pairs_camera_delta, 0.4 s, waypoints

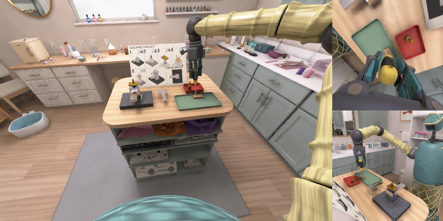R 174 -216 702, 15 81 57, 60 -53 60, 39. Base. Camera 463, -2 -76 -65

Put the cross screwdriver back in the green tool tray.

position x=-1 y=-1 z=+0 rotation rx=-0.1 ry=-0.4 rz=-0.2 grip=+22 | base forward=+0 left=+0 turn_left=+0.0
